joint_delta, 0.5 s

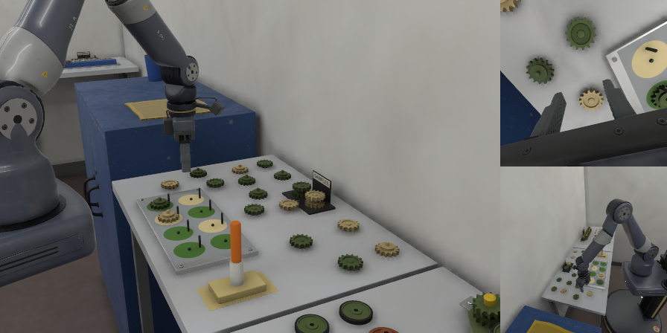R joints -15 45 94 0 41 44, 475 115 861, -1 0 -100, -48 -88 1, 54. Torso joints 524. Base. Camera -113 -849 1275, 59 72 -36, 77 -64 -1

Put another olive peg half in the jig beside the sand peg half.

R475595351502552524500 B500500500
